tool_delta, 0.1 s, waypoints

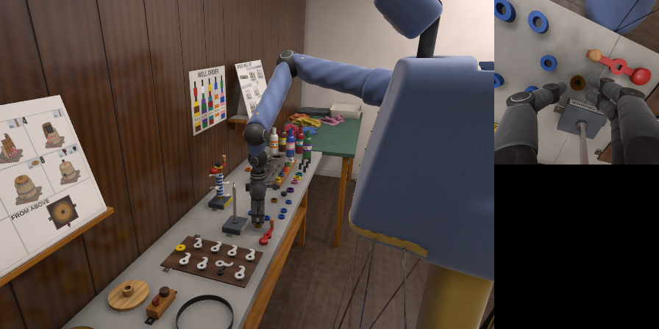R 37 691 1165, 0 100 0, -5 0 -100, 33, tips 0 -28 176, 15 27 178, -15 27 178. Base. Camera 736, 0 36 93, 100 1 0

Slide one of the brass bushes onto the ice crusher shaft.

R499500520500500496499t500500500i500500500m500500500 B500501500
